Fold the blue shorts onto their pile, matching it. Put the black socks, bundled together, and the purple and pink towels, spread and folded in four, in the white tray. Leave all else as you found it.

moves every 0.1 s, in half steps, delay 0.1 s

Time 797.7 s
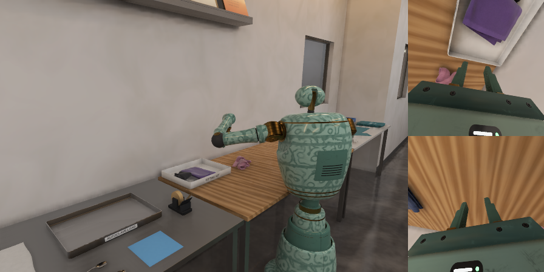C512 R694625750496597525451520415038e753601702 L531615709477594525423467554038e524585629

hold
hold
hold
L500500500
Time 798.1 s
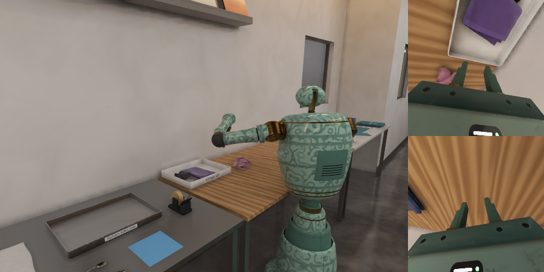C512 R695625750496597525451520415038e753601701 L531615709477594525423467554038e525585629

hold
hold
L485506505501502503500
L468514512502502505493
L449522518504504506500
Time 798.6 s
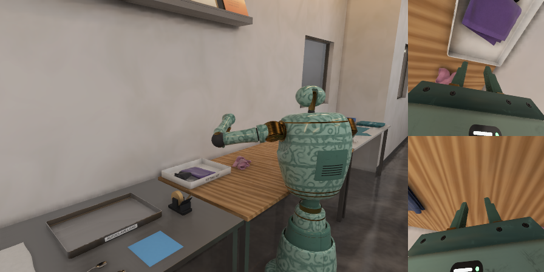C512 R695625750496597525451520415038e753601701 L529616710476594525424465555038e525586629

L436528524506506508495
L434532525506506508500
L434536525505506510495
L434536524505506510500
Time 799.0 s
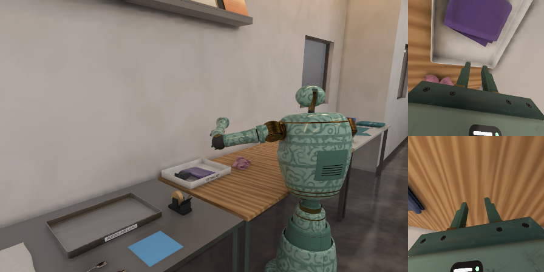C512 R695625750496597525451520415038e753601701 L515623715472591529428460556021e526589629

L436538524507508511495
L439540523507506511500
L441542522506506508495
L442544520506506508500
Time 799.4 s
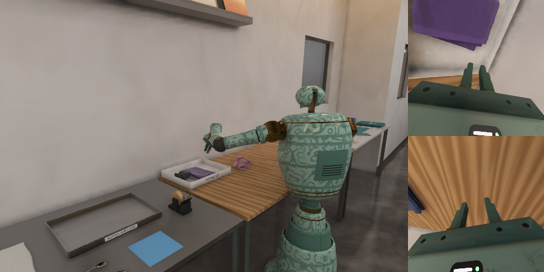C512 R695625750496597525451520415038e753601701 L501632721467588534434453558011e527594631

L442546520506504508500
L444548521506504508500
L447552519505504510489
L449554518505504510500
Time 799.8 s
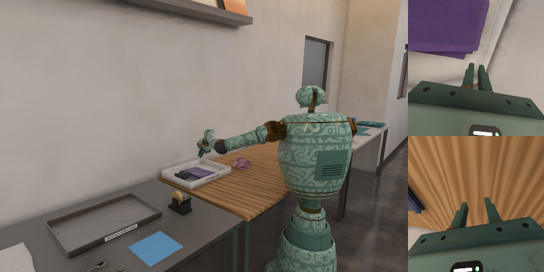C512 R695625750496597525451520415038e753601701 L488643725464585538439447559000e530599636

L452554517506504508500
L461542514506502506500
L474530508504502506500
L488514504
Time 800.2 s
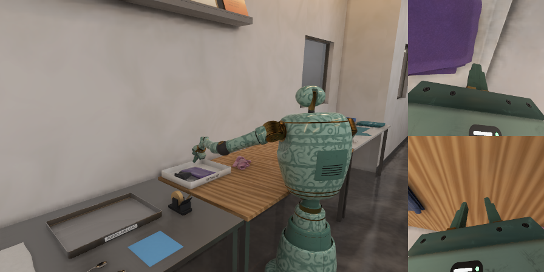C512 R695625750496597525451520415038e753601701 L479654729460582542443442559000e534602642

hold
L500498500
hold
hold
L500504500
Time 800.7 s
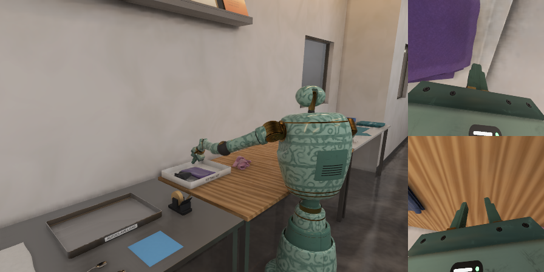C512 R695625750496597525451520415038e753601701 L478655729459581543444441559000e534602642

L497512503
L495520507
L495524507
L495526507
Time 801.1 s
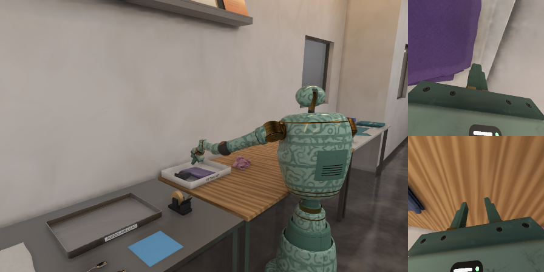C512 R695625750496597525451520415038e753601701 L477659730460581543444441559000e536603646

L494524506
L496520505
L497514503
hold
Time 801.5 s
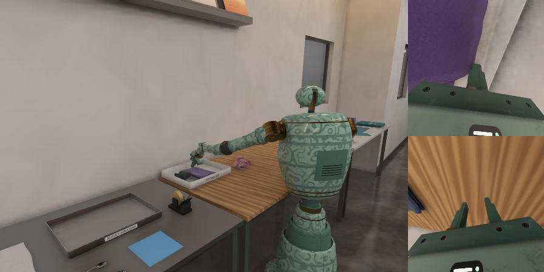C512 R695625750496597525451520415038e753601701 L476664732460581543444441559000e539603651

hold
hold
L500500500500498500500
hold
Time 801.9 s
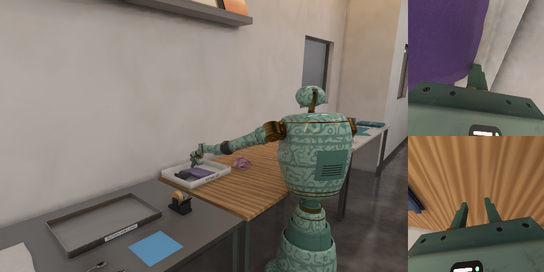C512 R695625750496597525451520415038e753601701 L476665732459581542444441558000e540603651

L502500501
L501502498
L501502498
hold
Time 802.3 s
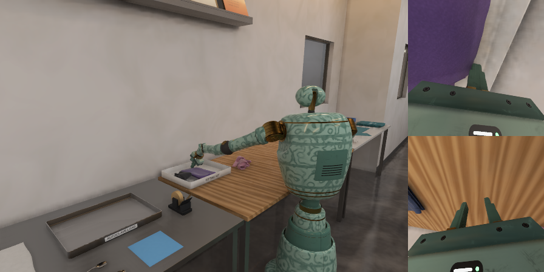C512 R695625750496597525451520415038e753601701 L476665732459581542444441558000e540603651

L500502500
hold
hold
L501500498
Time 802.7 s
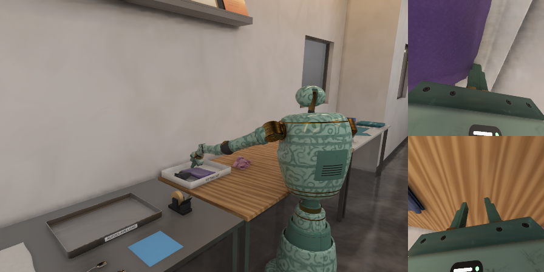C512 R695625750496597525451520415038e753601701 L476665732459581542444441558000e540603652

L503502499
L504502501
L507502505
L511500506
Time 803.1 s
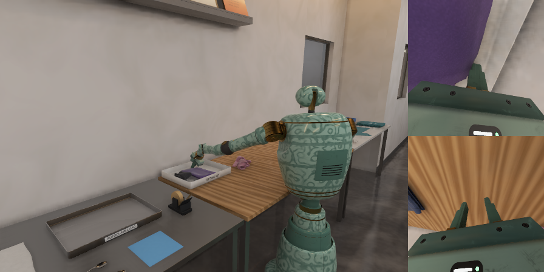C512 R695625750496597525451520415038e753601701 L477666732459581542444441558000e540604652

L513500507
L513500507
L514500507
L513502505
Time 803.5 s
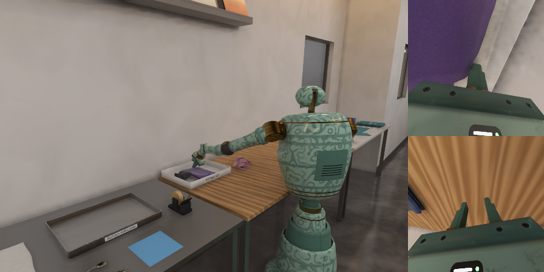C512 R695625750496597525451520415038e753601701 L480666734459581542444441558000e541605652

L514502503
L514502503
L514500503
L516500502
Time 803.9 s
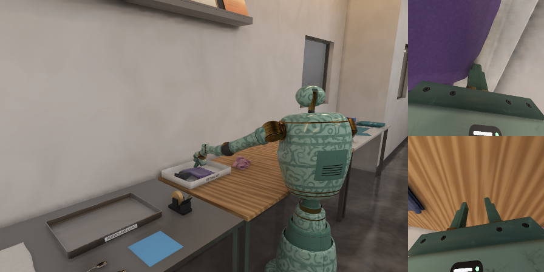C512 R695625750496597525451520415038e753601701 L483666735459581542444441558000e540606650

L513502500
L508500501
L506500500
hold
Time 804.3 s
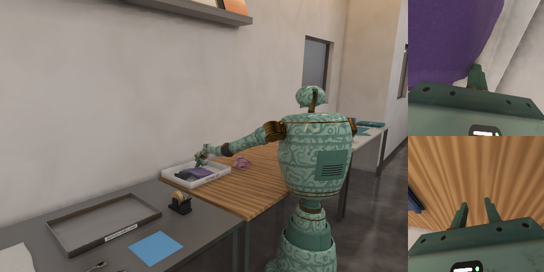C512 R695625750496597525451520415038e753601701 L485666735459581542444441558000e540607649

hold
hold
L497500497
L493500495
L490502492
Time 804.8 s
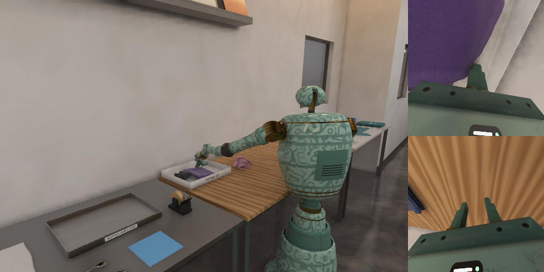C512 R695625750496597525451520415038e753601701 L484667734459581542444441558000e540606649

L486500491
L484500490
L484502490
L484500490
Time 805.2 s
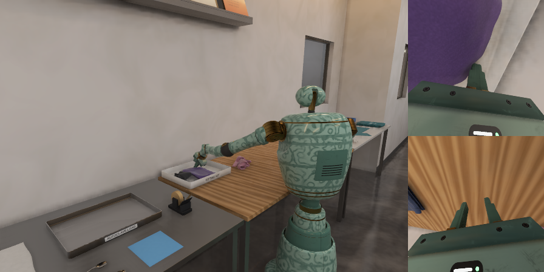C512 R695625750496597525451520415038e753601701 L481667733459581542444441558000e540606649

L484500490
L484500492
L484500492502502501500
L488500492
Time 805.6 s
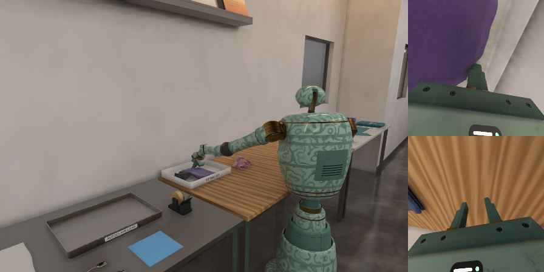C512 R695625750496597525451520415038e753601701 L478667731459581543444441558000e539605649

L492500493
hold
L498500499
hold
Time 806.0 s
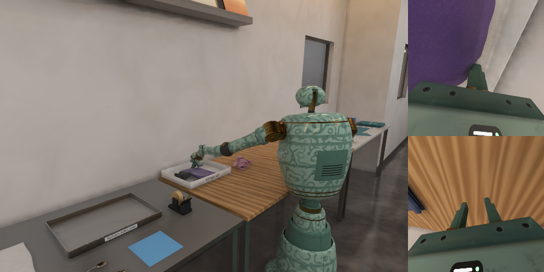C512 R695625750496597525451520415038e753601701 L477667730459580543444441558000e539605648

hold
L501484498
L501466496498500499510
L506448496498500499507
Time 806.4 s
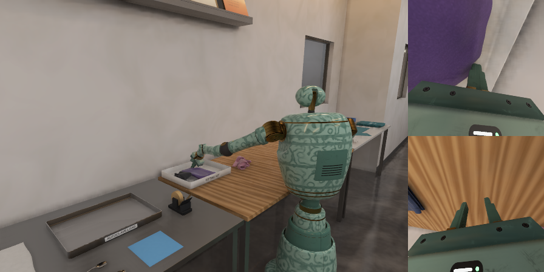C512 R695625750496597525451520415038e753601701 L477663730459581543444441558006e537604647

L513438492497498497504
L525438483496498494500
L537442479496498494510
L547444474494498494500
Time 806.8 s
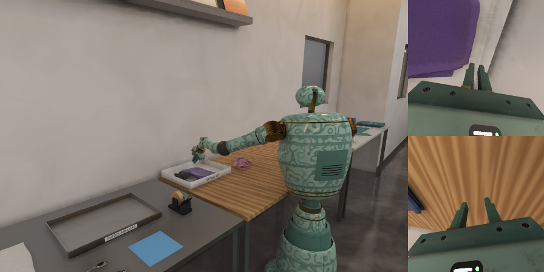C512 R695625750496597525451520415038e753601701 L482650727461583540442444559014e532601639

L555446471494498492506
L557448469494498492500
L557452469493498491506
L557452469493498491500
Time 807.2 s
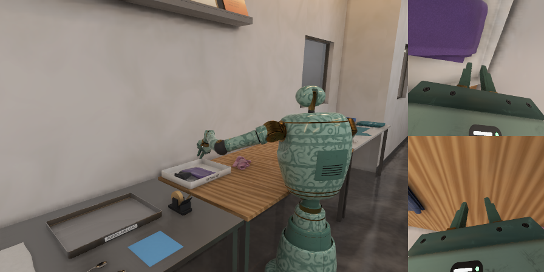C512 R695625750496597525451520415038e753601701 L494638720465587536438450560026e528596630

L557452471493498491505
L554452472491496488500
L556454473491496488506
L559456472491496488500
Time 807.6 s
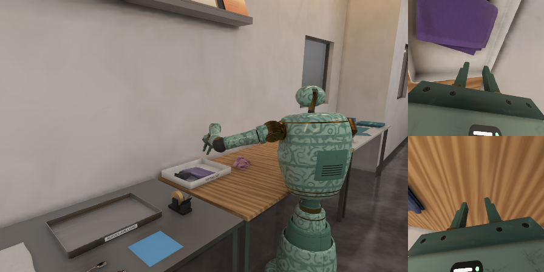C512 R695625750496597525451520415038e753601701 L506628714470591530433458561037e525591627

L556458473491496488503
L545468480493498491500
L531478485494498492500
L515488493
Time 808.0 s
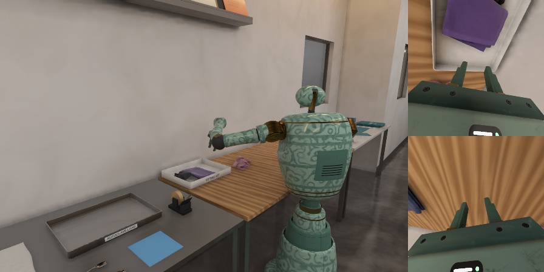C512 R695625750496597525451520415038e753601701 L516621710475594525429465562040e524587626

L505496498
hold
hold
L501500498
L498500495 B500500499
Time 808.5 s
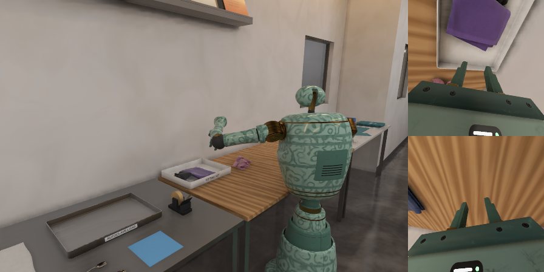C512 R695625750496597525451520415038e753601701 L517620709476594524429466562040e524587626

L495500490500498500500 B500500496
L492500487 B500500493
L490498481500496500500 B500501491
L485498476500494500500 B499501489
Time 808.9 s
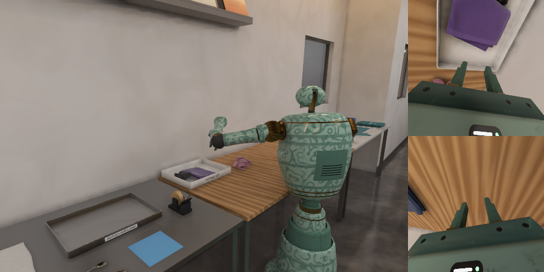C512 R698625749496597525449520416038e755601699 L517620709476594524429466561040e524585626

L481500470500494500500 B499500486
L480498466500494500500 B500500484
L479498463500494500500 B500501482
L473500461498492499500 B499501480
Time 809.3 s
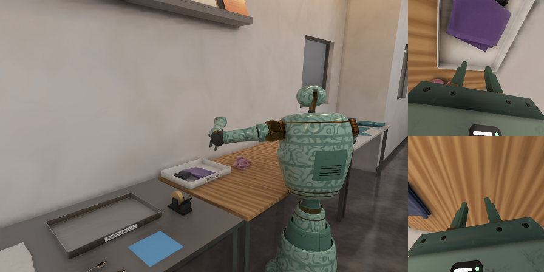C512 R704625747498597525445520419038e759601695 L517620709476594524429466562040e523580624

L471500456498490499500 B499501479
L474498455500490500500 B499501479
L474498455500492500500 B500501478
L472500454500492500500 B500501477
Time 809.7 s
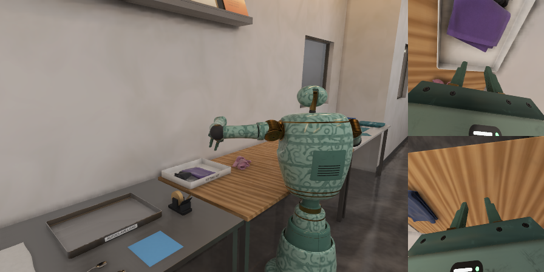C512 R713625744499597526440520423038e764601687 L517620709476594524429466561040e522569624

L472500454500490500500 B499501478
L472500454500490500500 B499501478
L472498454501492498500 B499501478
L475498457501492498500 B499501479
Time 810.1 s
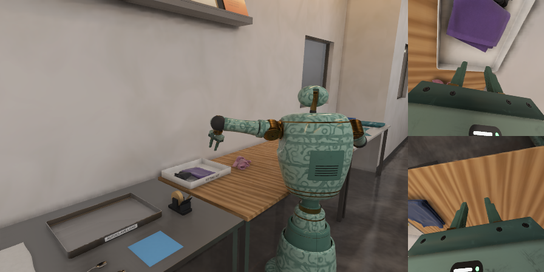C512 R722625739501597526435520427038e769601680 L517620709476594524429466561040e524556625

L475498462500492500500 B500501481
L477498464500494500500 B500501483
L479500469498494499500 B499500484
L484500473498494499500 B499500486
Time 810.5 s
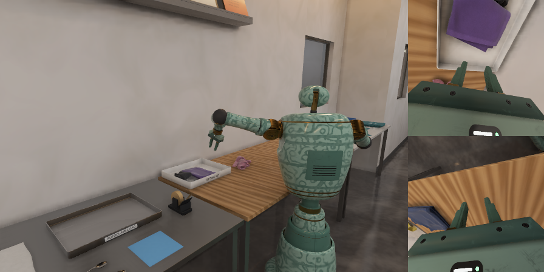C512 R728625736503597525431520431038e772601674 L516620709476594524429466561040e526549626

L488498474500494500500 B500501489
L488498481 B500501491
L491502488500498500500 B500500493
L496500492
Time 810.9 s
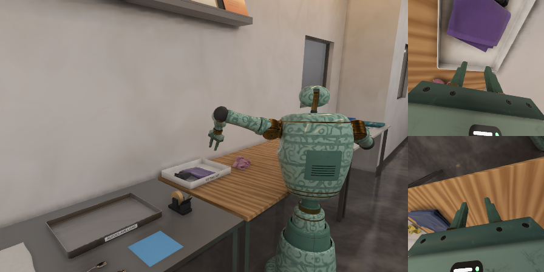C512 R732625734503597525429520433038e774601670 L517621709476594524429466561040e528546627

L499498496
hold
hold
hold
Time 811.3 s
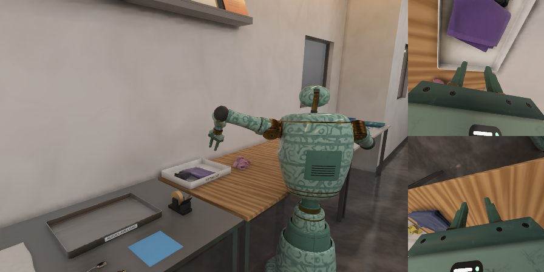C512 R732625734503597525429520433038e774601670 L516620709476594524429466561040e528545627

hold
L495512507496504499500
L488526517493506495497
L478542526490510492500
L473552533488514492500
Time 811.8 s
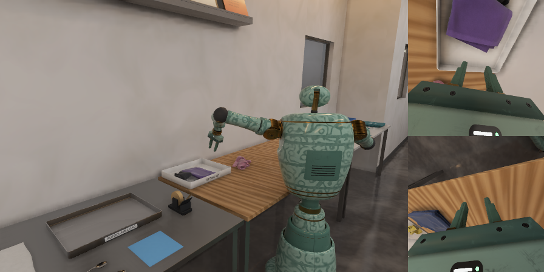C512 R732625734503597525429520433038e774601670 L515624711479596521430470565037e526551632

L473558535486514493500
L472558532486514493500
L472560531486514491500
L472560531487514489500
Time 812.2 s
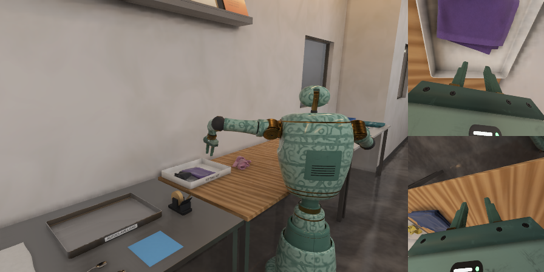C512 R732625734503597525429520433038e774601670 L508637719488599512436483575037e525569644

L471560528487514489500
L472558526486514491500
L480546521490510492500
L487530512493506495500
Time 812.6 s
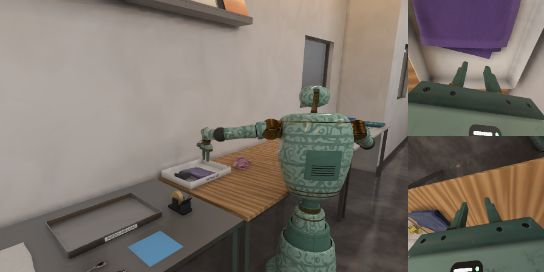C512 R732625734503597525429520433038e774601670 L502651725499600502443498582037e531587658

L492514506
hold
hold
hold
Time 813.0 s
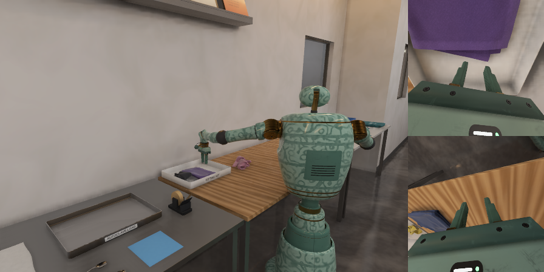C512 R732625734503597525429520433038e774601670 L501654726500600500445500583037e533589661

L500506500
L500516500500498500500
L497526501500494500500
L497532503500492500500
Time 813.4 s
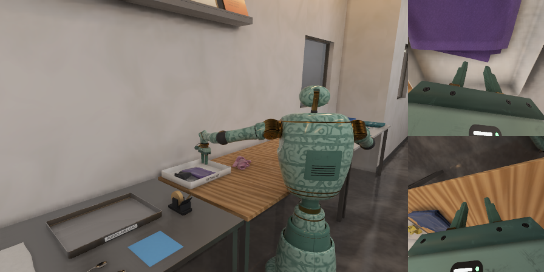C512 R732625734503597525429520433038e774601670 L501657726500600500444500583037e534590663

L497534503500492500500
L497532503501494503500
L499526502502496501500
L497518501500496500500
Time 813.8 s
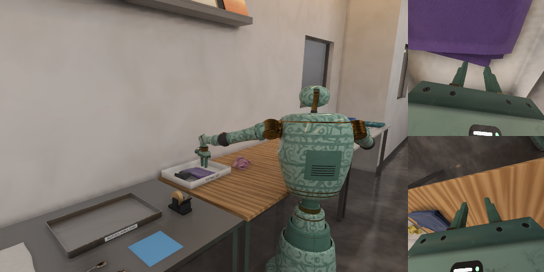C512 R732625734503597525429520433038e774601670 L500664727500600500440500580037e536594666

hold
hold
L501498498
hold
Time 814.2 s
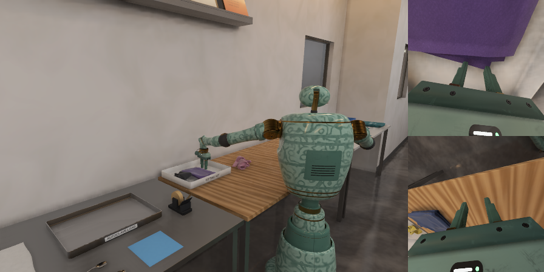C512 R732625734503597525429520433038e774601670 L500666727500600500438500579037e537595667

hold
hold
L500502500
L500504500
L500504500
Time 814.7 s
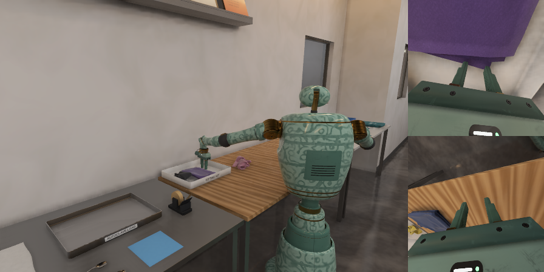C512 R732625734503597525429520433038e774601670 L500666727500600500438500579037e537595667

L500504500
L501504498
L501504498
L500504500500500500497
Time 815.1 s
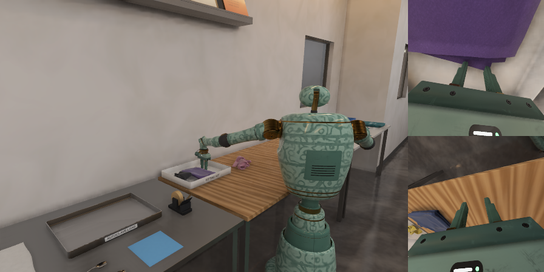C512 R732625734503597525429520433038e774601670 L500667727500600500438500579037e538595667

L500504500500500500508
L500506500
L501506498500500500497
L501504498
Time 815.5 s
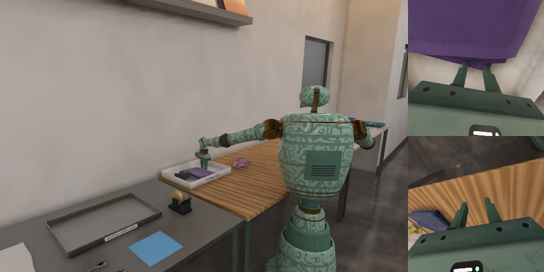C512 R732625734503597525429520433038e774601670 L500668727500600500438500579035e538596668

hold
hold
L500504500500500500497
L500504500500500500508
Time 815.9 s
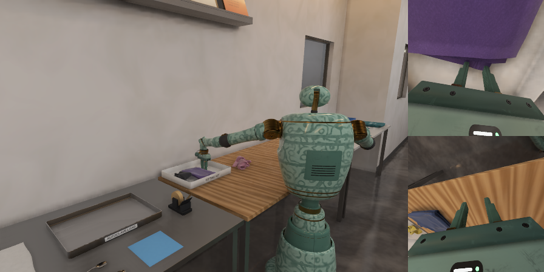C512 R732625734503597525429520433038e774601670 L500668727500600500438500579029e538596668

L501506498500500500497
hold
L500504500
hold
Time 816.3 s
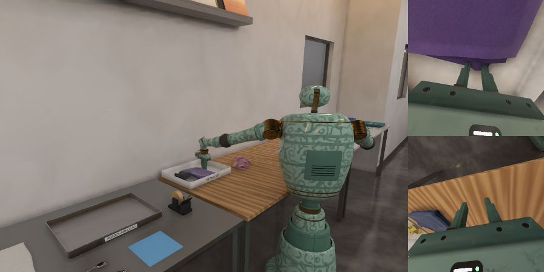C512 R732625734503597525429520433038e774601670 L500668727499600500438499579026e538596668

L501506498500500500497
L501506498500500500496
hold
hold
L500504500501500498497
